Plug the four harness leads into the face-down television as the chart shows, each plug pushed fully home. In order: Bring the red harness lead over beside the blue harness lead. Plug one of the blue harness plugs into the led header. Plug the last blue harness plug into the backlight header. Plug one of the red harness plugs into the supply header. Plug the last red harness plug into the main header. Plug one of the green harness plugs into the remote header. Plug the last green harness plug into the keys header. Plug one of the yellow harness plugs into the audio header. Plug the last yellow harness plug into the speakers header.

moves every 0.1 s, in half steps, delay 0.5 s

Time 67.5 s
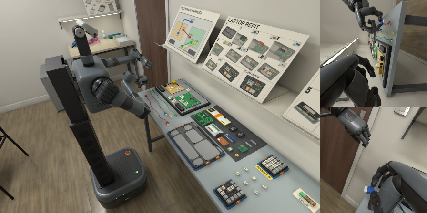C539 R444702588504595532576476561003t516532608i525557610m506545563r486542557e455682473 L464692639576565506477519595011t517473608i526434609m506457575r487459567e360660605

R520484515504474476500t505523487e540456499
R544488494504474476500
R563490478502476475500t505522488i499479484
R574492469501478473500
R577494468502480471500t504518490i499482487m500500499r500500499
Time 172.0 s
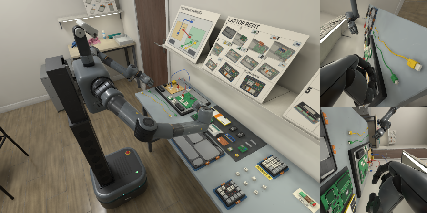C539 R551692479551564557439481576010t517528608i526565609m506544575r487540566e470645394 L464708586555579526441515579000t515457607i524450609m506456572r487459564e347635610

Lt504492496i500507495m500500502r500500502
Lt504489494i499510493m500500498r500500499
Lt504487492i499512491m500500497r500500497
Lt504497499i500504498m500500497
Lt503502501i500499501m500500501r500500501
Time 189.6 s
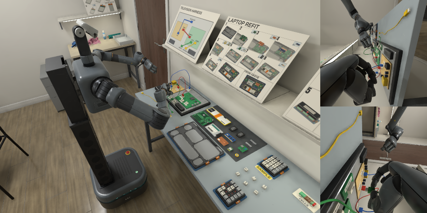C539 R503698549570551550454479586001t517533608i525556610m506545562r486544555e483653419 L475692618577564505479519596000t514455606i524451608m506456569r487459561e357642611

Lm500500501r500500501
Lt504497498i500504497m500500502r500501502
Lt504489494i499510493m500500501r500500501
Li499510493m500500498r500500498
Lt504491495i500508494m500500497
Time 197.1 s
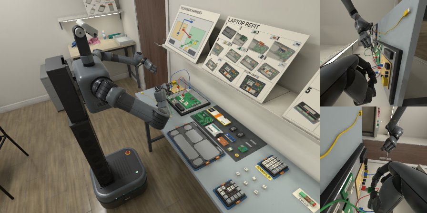C539 R502698549570551550454479586001t517533608i525556610m506545563r486543556e483653419 L475692618577564505479519596000t514455606i524451608m506456570r487459562e357642611

Lt503499500i500501499m500500498r500500498
Lt503503502i500498501m500500502r500500501
Lt504498500i500502499m500500503r500500503
Lt505488493i499511492m500500501r500500501
Lm500500498r500500499
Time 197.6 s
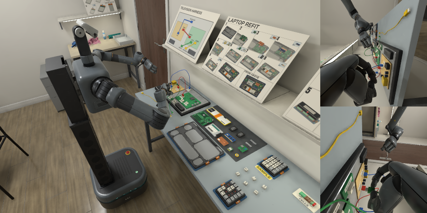C539 R502698549570551550454479586001t517533608i525556610m506545563r486543556e483653419 L475692618577564505479519596000t514455606i524452608m506456571r487459563e357642611

Lt503498499i500502499
Lt503502501i500499501m500500501r500500501
Lt504499500i500501499m500500503r500500502
Lt504490495i499509494m500500501r500500501
Lt504488493i499511492m500500498r500500498
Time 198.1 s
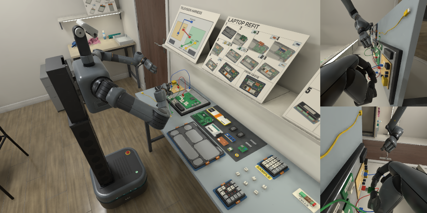C539 R502698549570551550454479586001t517533608i525556610m506545563r486543556e483653419 L475692618577564505479519596000t515456607i524451608m506456571r487459563e357642611

Lt504494497i500506496
Lt503502501i500498501m500499500r500501500
Lm500500503r500500503
Rt504510496 Lt504492496i499508495r500500502
Lt505485491i499514490m500500499r500499499
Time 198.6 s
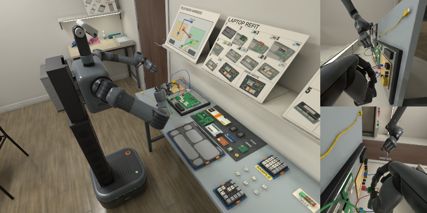C539 R502698549570551550454479586001t517533608i525556610m506545563r486543556e483653419 L475692618577564505479519596000t514456607i524451608m506456571r487459564e357642611

Lt504490495i499509494m500500497r500500497
Lt503502501i500498501m500500499r500500499
Lm500500502r500500502
Lt504500500i500501499m500500503r500500503
Lt505487492i499513491m500500501r500500501
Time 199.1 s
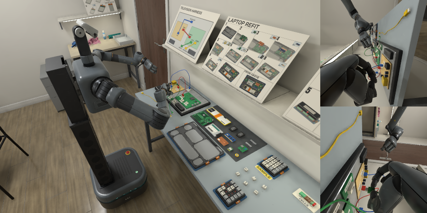C539 R502698549570551550454479586001t517533608i525556610m506545563r486543556e483653419 L475692618577564505479519596000t515456607i524451608m506456572r487459564e357642611

Lt505485491i499514490m500500497r500500498
Lt504492496i500507495r500500497
Lt503503502i500498501m500500499r500500499
Lm500500502r500500502
Lt504493497i499506496m500500503
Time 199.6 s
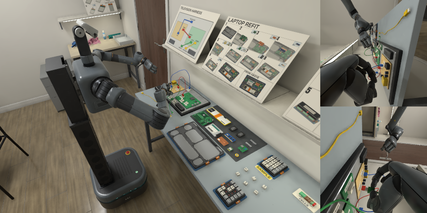C539 R502698549570551550454479586001t518533608i525556609m506545563r486543556e483653419 L475692618577564505479519596000t515457607i524450609m506456572r487459564e357642611

Lt505485491i499513490m500499500r500500499
Lt504490494i499510493m500500498
Lt503501500i500499500m500500499r500500499
Lt503503502i500498501m500501501r500500502
Lt505492496i500508495m500500502
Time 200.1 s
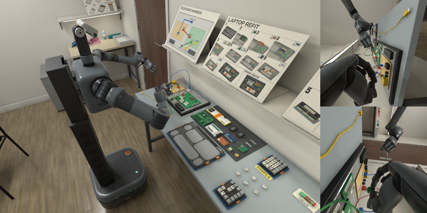C539 R502698549570551550454479586001t518533608i525556609m506545563r486543556e483653419 L475692618577564505479519596000t515458608i524450609m506456571r487459563e357642611

Lt506482489i499517487m500500499r500500499
Lt505487492i499512491m500500497r500500497
Lt503503501i500498501m500500498r500500498
Lm500500502r500500501
Lt505495498i500506497m500500503r500500503
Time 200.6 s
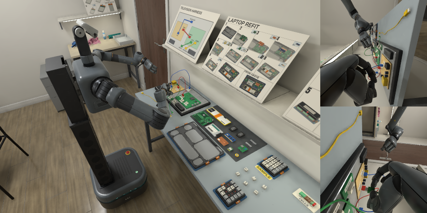C539 R502698549570551550454479586001t518533608i525556609m506545563r486543556e483653419 L475692618577564505479519596000t515457607i524449609m506457571r487459563e357642611

Lt506481488i499517486m500500499r500499500
Lt505485492i499513491m500500497r500500497
Lt503501501i500499501r500500498
Lt504504503i500497502m500500502r500501501
Lm500500504r500501504
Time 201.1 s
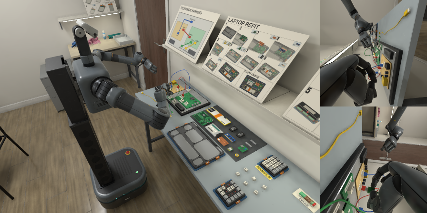C539 R502698549570551550454479586001t518533608i525556609m506545563r486543556e483653419 L475692618577564505479519596000t515458607i524450609m506456571r487459562e357642611

Lt504494497i500506496r500500503
Lt503491495i499509494m500500501r500499500
Lt503494497i500506496m500500498
Lt503499499i500501499m500500499r500500499
Lt503501500i500499500m500500501r500501501
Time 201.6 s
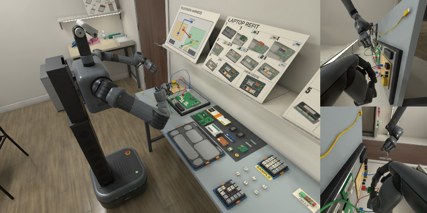C539 R502698549570551550454479586001t518533608i525556609m506545563r486543556e483653419 L475692618577564505479519596000t515458608i524449609m506457571r487460563e357642611

Lt504496498i500504497
Lt505486491i499513490m500500499r500500499
Lt505484490i499515489m500500497r500500497
Lt504490495i499509494m500500497
Lt504499501i500501500r500499499
Lt504502502i500498501m500500501r500500502
Rt502511495 Lt503502501i500499501m500500503r500500503
Lt504495497i500506496
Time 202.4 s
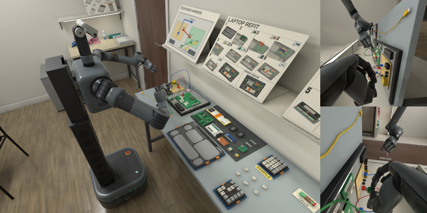C539 R502698549570551550454479586001t518533608i525556609m506545563r486543556e483653419 L475692618577564505479519596000t514455606i524451608m506456571r487459563e357642611

Lt504489494i499510493m500499500r500499500
Lm500500498r500500498
Lt504494497i500506496r500500498
Lt503500500i500501500m500501500r500500499
Lm500500502r500500502
